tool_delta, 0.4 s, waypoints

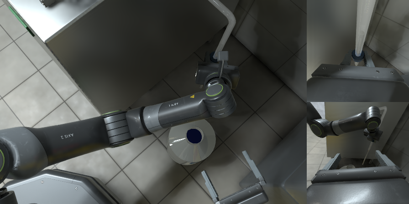R 190 781 41, -42 7 91, 84 -34 41, 110. L 181 786 357, 11 57 81, 99 1 -14, 34. Camera 1232, 0 96 27, 100 0 0

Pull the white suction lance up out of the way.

R500500500500500500500 L569501452500500499494
